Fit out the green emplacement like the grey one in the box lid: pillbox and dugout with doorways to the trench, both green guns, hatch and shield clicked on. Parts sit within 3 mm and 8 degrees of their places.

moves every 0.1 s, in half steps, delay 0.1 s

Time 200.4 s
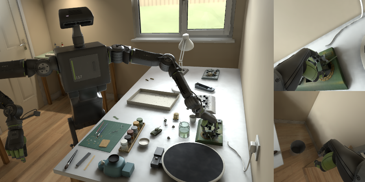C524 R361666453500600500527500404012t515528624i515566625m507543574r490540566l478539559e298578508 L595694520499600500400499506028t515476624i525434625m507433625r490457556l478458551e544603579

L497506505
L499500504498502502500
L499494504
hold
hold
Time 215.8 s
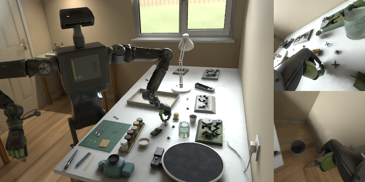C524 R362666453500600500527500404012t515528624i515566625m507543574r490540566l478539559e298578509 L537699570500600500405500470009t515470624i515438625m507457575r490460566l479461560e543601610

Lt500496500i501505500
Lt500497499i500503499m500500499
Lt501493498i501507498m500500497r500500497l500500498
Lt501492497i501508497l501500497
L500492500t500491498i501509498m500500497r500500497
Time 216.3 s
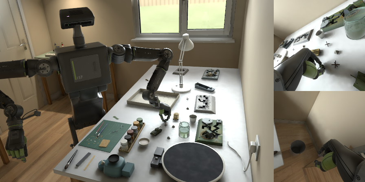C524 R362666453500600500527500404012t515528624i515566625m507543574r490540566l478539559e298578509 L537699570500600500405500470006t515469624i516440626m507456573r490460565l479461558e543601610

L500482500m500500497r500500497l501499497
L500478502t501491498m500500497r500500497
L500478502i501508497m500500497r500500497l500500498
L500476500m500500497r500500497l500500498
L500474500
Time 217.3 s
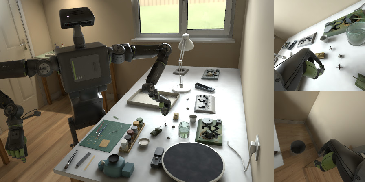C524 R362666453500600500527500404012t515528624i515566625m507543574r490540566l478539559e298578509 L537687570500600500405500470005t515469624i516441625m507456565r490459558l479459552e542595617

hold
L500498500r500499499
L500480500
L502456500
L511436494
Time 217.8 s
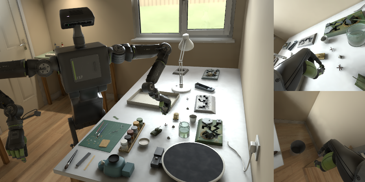C524 R362666453500600500527500404012t515528624i515566625m507543574r490540566l478539559e298578509 L538684570500600500405500470006t515468625i516441626m507455563r490458557l478458551e542594618

L523422486500498500500
L549438471
L576468458
L590490448500498502500
L592500445
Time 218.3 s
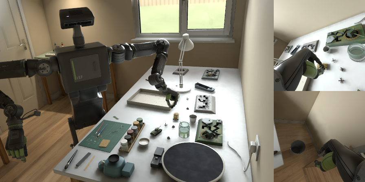C524 R361666453500600500527500404012t515528624i515566625m507543574r490540566l478539559e298578509 L551670563500600500405500469006t515468625i516441626m507455563r490458557l478458551e540589623

L592502447500498500500
L592502449
L592502449500498500500e517512446
L592504447
L592502447500498498500
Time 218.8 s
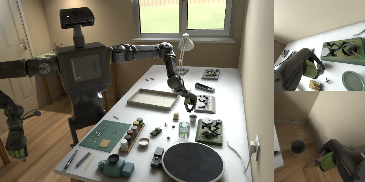C524 R362666453500600500527500404012t515528624i515566625m507543574r490540566l478539559e298578509 L576671548498600500406498467006t515468625i516441626m507455563r490458557l478458551e544593612

L590504448
L590504448500498498500
L589508450500496498500
L583520453
L571538459500498500500t503491498e489530402
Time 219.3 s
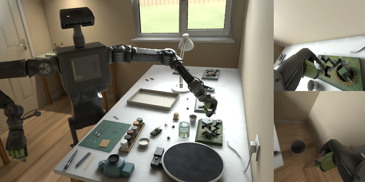C524 R362666453500600500527500404012t515528624i515566625m507543574r490540566l478539559e298578509 L601673533498600501406498465006t515468625i516441626m507455563r490458557l478458551e546598592

L546558474
L520570490500500498500
L504566501
L500548502
L498526502500500498500
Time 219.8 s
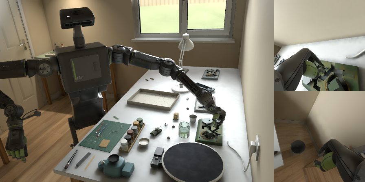C524 R362666452500600500527500404012t515528624i515566625m507543574r490540566l478539559e298578509 L610688528497600501407498464006t516468625i516441626m507455563r490458557l478458551e542608573

L498510502
hold
hold
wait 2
Lt500491497
hold
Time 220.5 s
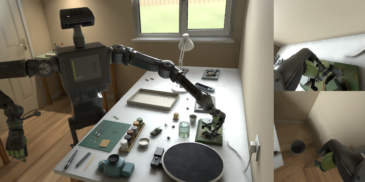C524 R362666453500600500527500404012t515528624i515566625m507543574r490540566l478539559e298578509 L610692528498600501407499464006t517468625i516441626m507455563r490458557l478458551e540610570

hold
hold
hold
L497496504
hold
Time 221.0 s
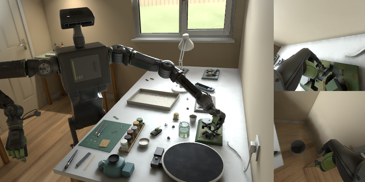C524 R362666453500600500527500404012t515528624i515566625m507543574r490540566l478539559e298578509 L610692528498600501407499464005t516468624i516441626m507455563r490458557l478458551e540610570

hold
hold
L496496497498504500500
L495496495496506499500
L496502497496506497500
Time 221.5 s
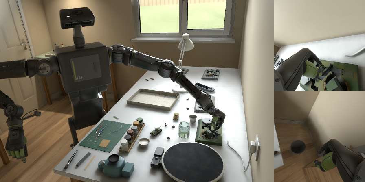C524 R362666453500600500527500404012t515528624i515566625m507543574r490540566l478539559e298578509 L610691527498600501406499466005t515468624i516441626m507455563r490458557l478458551e541610572

L498508500
L498508502
hold
L500500502
L501500504
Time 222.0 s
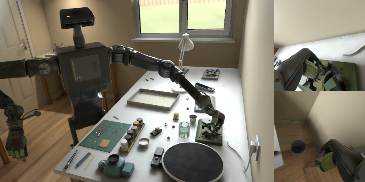C524 R362666453500600500527500404012t515528624i515566625m507543574r490540566l478539559e298578509 L609693527499600500405499468005t515468624i516441626m507455563r490458557l478458551e541611573

hold
L500500502
L498502502
L498502500
hold
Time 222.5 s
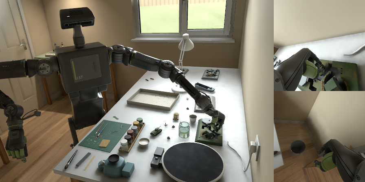C524 R362666453500600500527500404012t515528624i515566625m507543574r490540566l478539559e298578509 L610694527499600499405499468005t515468624i516440626m507455563r490458557l478458551e541611572

hold
hold
L498498502
L498494502
L498494500
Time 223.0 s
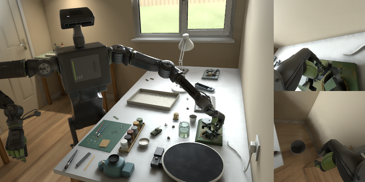C524 R362666453500600500527500404012t515528624i515566625m507543574r490540566l478539559e298578509 L609694527499600499405499468005t515468624i516440626m507455563r490458557l478458551e540611572

L498496498
L498498498
L498500500
L498502502t502492498
L498502502
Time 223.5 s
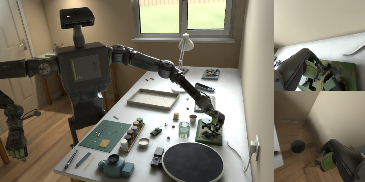C524 R362666453500600500527500404012t515528624i515566625m507543574r490540566l478539559e298578509 L609694527499600499405499468005t515468624i516440626m507455563r490458557l478458551e540611572

hold
hold
L500500502
L501500504
hold
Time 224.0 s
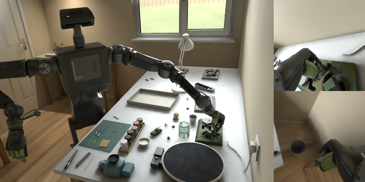C524 R362666453500600500527500404012t515528624i515566625m507543574r490540566l478539559e298578509 L609694527499600499405499468005t516468624i516440626m507455563r490458557l478458551e540611572

hold
L499500506
L497500505
L498500502
L498498500
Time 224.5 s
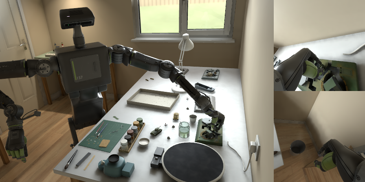C524 R362666453500600500527500404012t515528624i515566625m507543574r490540566l478539559e298578509 L609694527499600499405499468005t516468624i516440626m507455563r490458557l478458551e540611572

hold
L498496500
L498496498
L500498498
hold
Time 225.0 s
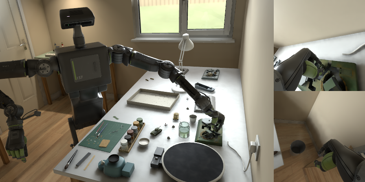C524 R362666453500600500527500404012t515528624i515566625m507543574r490540566l478539559e298578509 L609694526499600500405499468005t516468624i516440626m507455563r490458557l478458551e540611572

L502498502
hold
hold
L501496504
hold
